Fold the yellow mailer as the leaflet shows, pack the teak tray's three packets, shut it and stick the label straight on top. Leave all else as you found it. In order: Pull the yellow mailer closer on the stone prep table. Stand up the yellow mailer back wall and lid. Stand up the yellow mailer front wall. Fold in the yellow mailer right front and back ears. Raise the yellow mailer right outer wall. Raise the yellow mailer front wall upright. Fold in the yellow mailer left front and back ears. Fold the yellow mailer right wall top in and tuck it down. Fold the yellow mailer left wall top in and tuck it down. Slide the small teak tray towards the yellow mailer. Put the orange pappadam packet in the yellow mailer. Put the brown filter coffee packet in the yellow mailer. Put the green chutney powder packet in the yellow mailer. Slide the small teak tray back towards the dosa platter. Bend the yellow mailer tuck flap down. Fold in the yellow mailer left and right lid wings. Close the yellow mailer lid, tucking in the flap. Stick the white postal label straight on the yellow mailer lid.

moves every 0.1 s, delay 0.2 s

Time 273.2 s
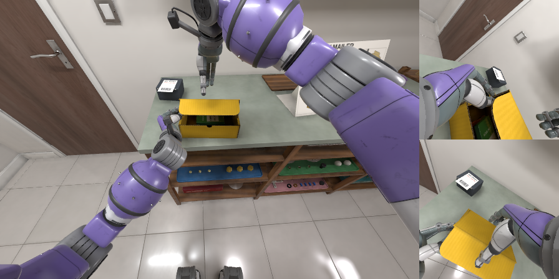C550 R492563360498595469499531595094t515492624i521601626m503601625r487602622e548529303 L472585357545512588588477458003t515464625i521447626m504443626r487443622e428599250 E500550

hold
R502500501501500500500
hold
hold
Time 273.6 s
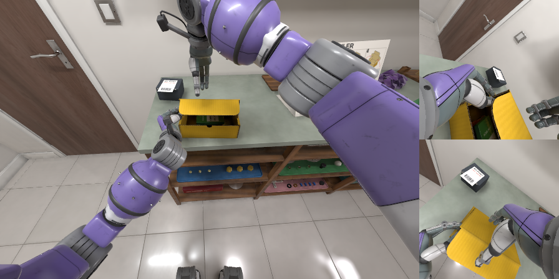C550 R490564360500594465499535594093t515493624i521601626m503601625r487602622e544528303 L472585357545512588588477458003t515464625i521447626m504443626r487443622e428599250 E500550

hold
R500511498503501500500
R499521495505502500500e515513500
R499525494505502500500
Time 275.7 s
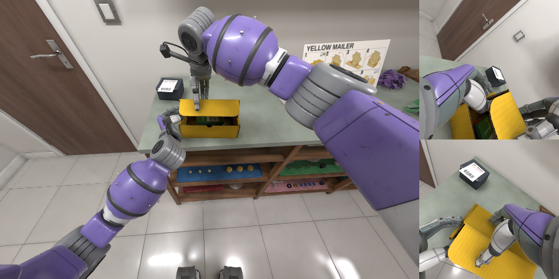C550 R490575358499596472502528596093t515493624i521601626m503601625r487602622e550535303 L472584354551515585586482452022t515472624i521434625m504434625r488434622e423598249 E500550

L491493480502511512500t500502500i500498500m500498500r500498500e461481488
L488495488504512513500t500503500i500498500m500497500r500498500
L486496494505513514500i500498500r500498500
L486495496505514515500t500503500i500498500m500498500r500498500
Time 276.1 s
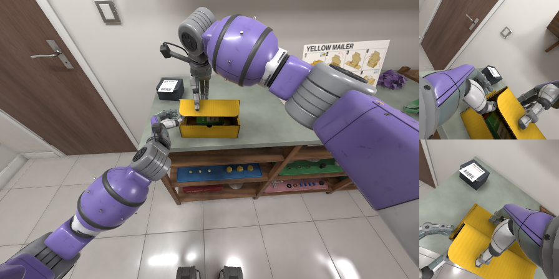C550 R490576358499596472502528596093t515493624i521601626m503601625r487602622e550536303 L470582346559522578580495440027t515474624i521432625m504432625r488431622e409591244 E500550

L486496496505513515500i500497500m500498500r500498500
L486496497506513515500t500503500m500498500r500497500
L486496497506513515500i500497500m500497500
L486495497505513515500t501503500r500498500
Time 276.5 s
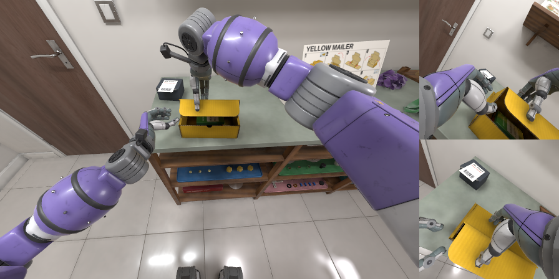C550 R490576358499596472502528596093t515493624i521601626m503601625r487602622e550536303 L465580344567530568566516427033t515477624i521429625m504429625r488429622e395580242 E500550

L486495497505513515500i500498500m500498500r500498500
L486495497505513514500t500503500i500498500m500498500r500497500e478466497
L486495497505513514500i500498500m500498500e480467497
L486495497505513515500t500503500i500498500m500497500r500498500e484470497
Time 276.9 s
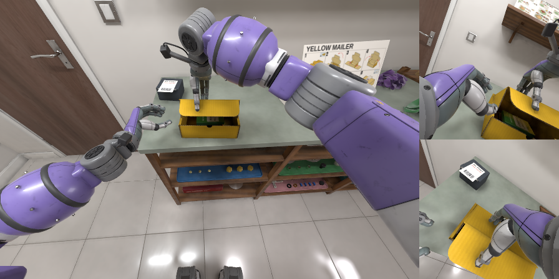C550 R490576358499596472502528596093t515493624i521601626m503601625r487602622e550536303 L459579342571540557547534418039t515480624i521426625m504426625r488426622e385567240 E500550

L487496497506513515500i500497500r500498500e487473497
L487495497506513515500t500502500m500498500r500498500e489473498
L489496499504512515500t500503500i500497500m500497500r500497500
L490496501502512515500
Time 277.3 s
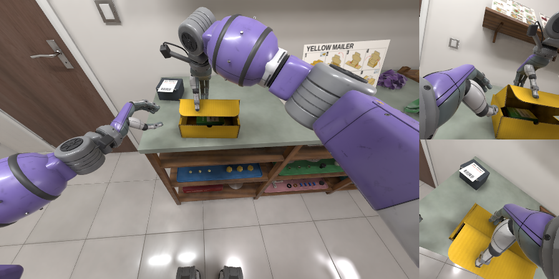C550 R490575358499596472502528596093t515493624i521601626m503601625r487602622e550536303 L454577340571551548522548415044t515483624i521423625m504423625r488423622e379555239 E500550

L493497504500509513500t500505500i500496500m500495500r500495500
L495498505499506510500
L496499505499505508500m500498500
L497499505498505507500t500503500i500497500m500498500r500498500
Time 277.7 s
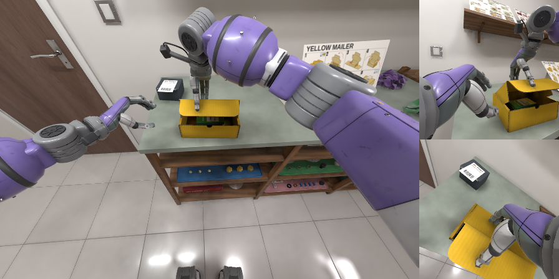C550 R490575358499596472502528596093t515493624i521601626m503601625r487602622e550536303 L450576341566564539500552415052t515487624i521420625m504419625r488419622e376544242 E500550

L498500506498504507500t500503500i500496500m500497500r500497500
L498500506498503507500
L499501506497502506500
L498500507497502507500t500502500i500498500m500498500r500498500
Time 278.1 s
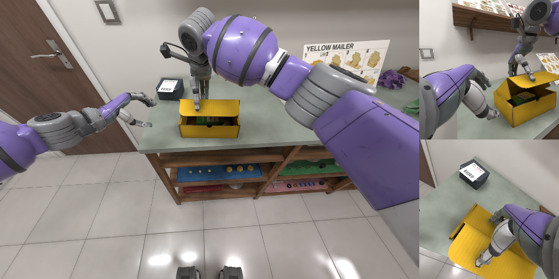C550 R490575358499596472502528596093t515493624i521601626m503601625r487602622e550536303 L449576343562571534489550414060t515490624i521416625m504416625r487415622e376536247 E500550

L499500508497503508500t500503500i500497500m500497500r500497500
L499500510496504509500
Rt501501500 L499501512495504510500t500504500i500496500m500496500r500496500
L498501514494503512500t500504500
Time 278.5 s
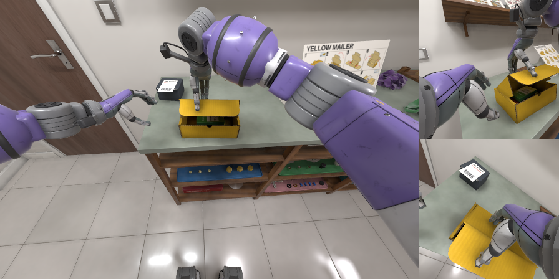C550 R490575358499596472502528596093t515493624i521601626m503601625r487602622e550535303 L448576346556578528481545413065t515493624i521413625m504413625r487412622e379525254 E500550

L498500512495502510500
hold
L499501501499501502500
Rt500501500
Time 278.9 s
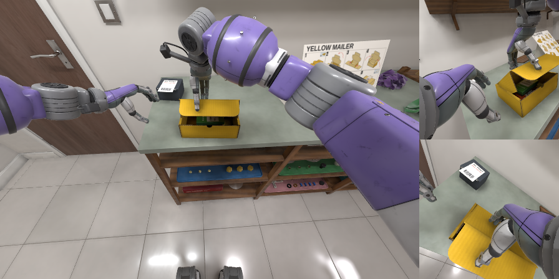C550 R490576358499596472502528596093t515493624i521601626m503601625r487602622e550536303 L447577350546586521473536411072t515497624i521410625m504410625r487409622e384512262 E500550

Rt500502501 L500500500
Rt500502501 L501500503499501502500t500503500i500497500m500497500r500497500e501500503
Rt500504501 L501500507497502505500e506494508
L500501512496503509500e512489515
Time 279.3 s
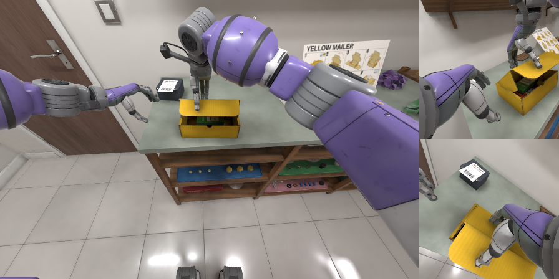C550 R490575358499596472502528596093t515493624i521601625m503601625r487602622e550535303 L447577350545587520471535411072t515497624i521409625m504410625r487409622e384511262 E500550

L499502515494503512500t500503500i499497500m500496500r500496500e519482521
L500501517494504513500m500497500r500497500e521482522
L502501517494505513500t500505500i500495500m500495500r500495500
L504502519494506514500t500502500i500498500m500498500r500498500
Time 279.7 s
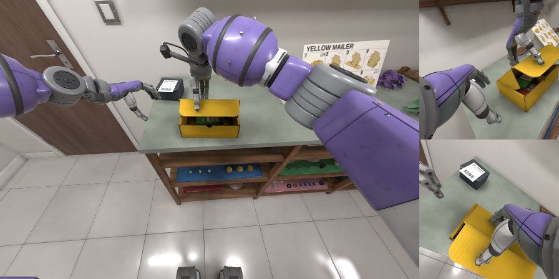C550 R490575358499596472502528596092t515494625i521601625m503601625r487602622e550535303 L447577355535593513464526410081t515501624i521405625m504405625r487405622e391506270 E500550

L507503521495507514500t501505500i500495500m500495500r500495500
L511504524495509515500t501502500i500498500m500497500r500497500
L516505527496511516500t500505500i500495500m500494500r500495500
L523507531497512516500t500502500i500498500m500497500r500498500
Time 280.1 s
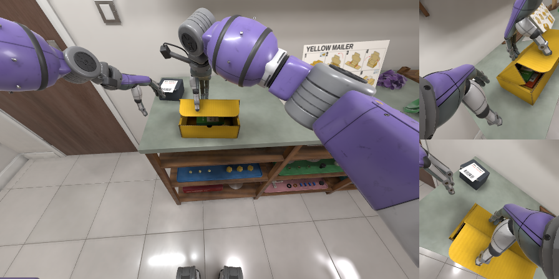C550 R490576358499596472502528596091t515495625i521601625m503601625r487602622e550536303 L448579362517599503452511413091t515506624i521400625m504401625r487400622e402503281 E500550

L532512533498511511500t500503500i500497500m500497500r500497500
L539518533499509506500
L538525526500506502500
L530528516501503500500
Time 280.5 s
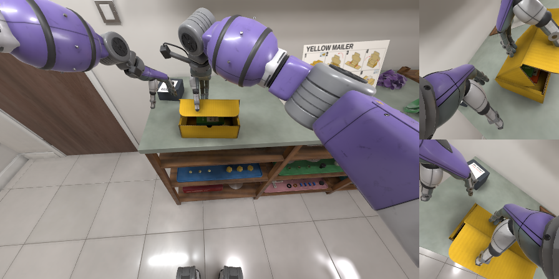C550 R490576358499596472502528596091t515495625i521601625m503601625r487602622e550536303 L458583375499600497438496422096t515509624i521397625m504396625r487396622e421510295 E500550

L521531507
L515530502
L508521500501500500500
hold
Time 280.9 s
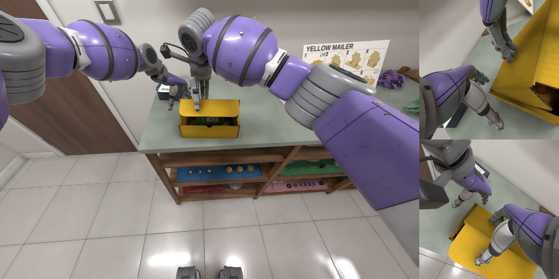C550 R490576358499596472502528596091t515495625i521601625m503601625r487602622e550536303 L470594380498600497435496424096t515510624i521398625m504396625r487395622e431520301 E500550

hold
hold
hold
R500500500501500500500t500502501m501499500r500499500 L500500497
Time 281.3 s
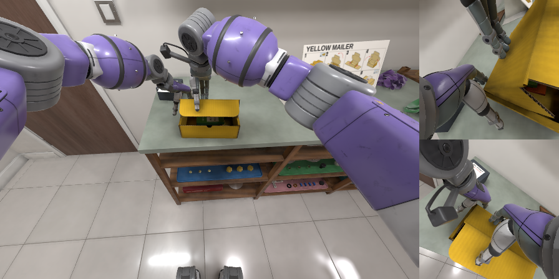C550 R490576358499596472502528596091t515495625i521601625m503601625r487602622e550536303 L471598380498600497434497425096t515510624i521398625m504396625r487395622e431521301 E500550

Rt500503501i500499500 L501500493
R501500500502500499500m500499500 L502500490
R501500499502500499500t500499500i500498500m500497500r500498500 L502500491
R500502499505500500500t500503501i500497501m500498500r500494500 L501501494i501498499
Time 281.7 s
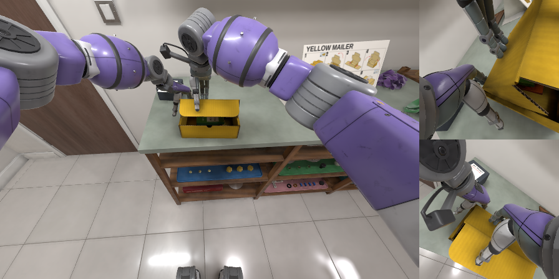C550 R490576358499596474502526596090t515496625i521600626m504601625r487601622e550536303 L471598378498600498435497424096t515510624i520398625m504396625r487395622e429519300 E500550

R500505499508500500500t500506501i500497501
R500507499510500500500m500499500
R500507499511500500500i500498500 Li502498499
R500507499511500500500 Li502497499
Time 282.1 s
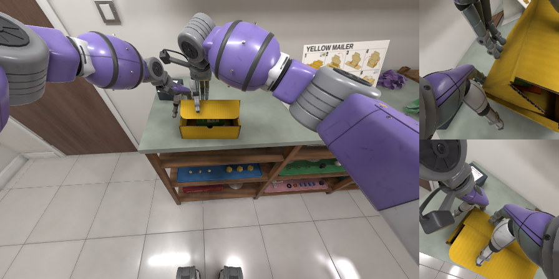C550 R490577358500599483502517599086t515497625i521597626m504598625r488595622e554538303 L471598377498600498435497424096t515510624i520398625m504396625r487395622e429518300 E500550

R500506500511500500500
R500506500510500500500t501504500i500499500m500499500r500499500 Li502497499
R500505501510500500500 Li502497499
R500505502509500500500t501505501m500499500r500498500
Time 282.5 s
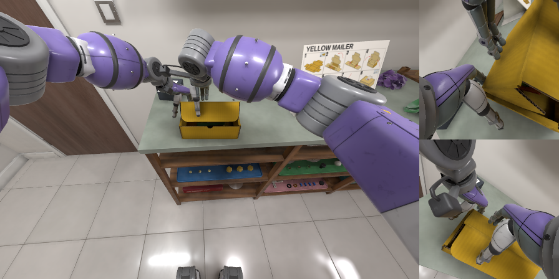C550 R490579358500600498502502600084t514497625i521595626m504598625r488595622e558541302 L471598377498600497435497424096t515510624i520396625m504396625r487395622e429518300 E500550

R500505502509500500500t501506501i500499500m500498500
R501505502508501500500t501506501 Li502498499
R501504502508501500500
R500504502508500500500
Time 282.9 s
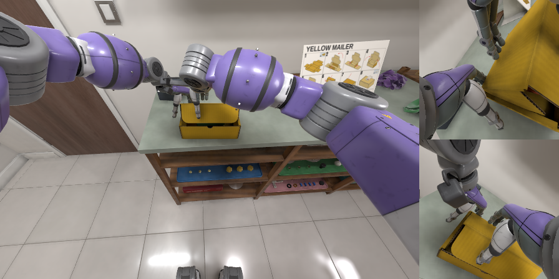C550 R490581359500600510502490600082t514498625i521594626m504596625r488593622e560543301 L471598377498600497435497424096t515510624i521395625m504396625r487395622e429518300 E500550

R500504502507500500500
R500503502504500500500e502499500 Li502498499
hold
hold
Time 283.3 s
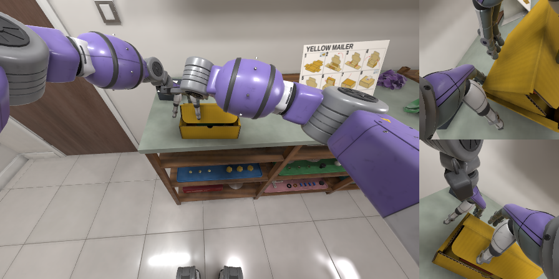C550 R490581360500598518502482598082t514497625i521594626m504595625r488593622e561544301 L471598377498600497435497424096t515510624i521396625m504396625r487395622e429518300 E500550

Li502498499
hold
hold
Li502499499
hold
hold
Li501498499
hold
hold
Li501497498
hold
Li502496498
Li502496498
Li502496498
Li502496498
Li502496498
Li502496498
hold
hold
hold
Li501496498
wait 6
Li502496498
hold
hold
R500501502501500500500
R500502503504500499500 Li501496498
R501504503506500499500
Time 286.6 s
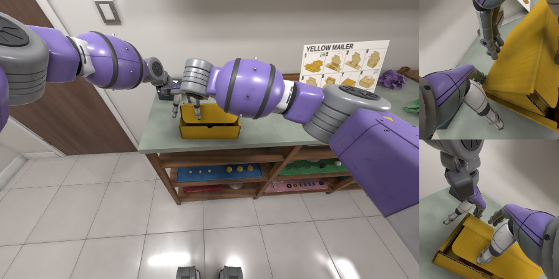C550 R490581360500598518502482598082t514498625i521594626m504595625r488593622e561543301 L471598377498600497435497424096t515510624i521394624m504396625r487395622e429518300 E500550

R501505502508501500500
R501506502509501500500
R500507500508500500500 Li501497498
R501508499507500500500
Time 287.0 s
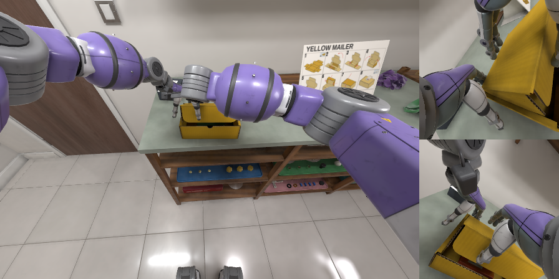C550 R490582360500597526502474597082t514498625i521594626m504595625r488593622e562545300 L472598377498600497435497424096t515510624i521393624m504396625r487395622e429518300 E500550

R501508497507500500500t501506501i500499500m500499500r500499500
R500507497506500500500
R500505499504500500500 Li501497498
Rr500499500
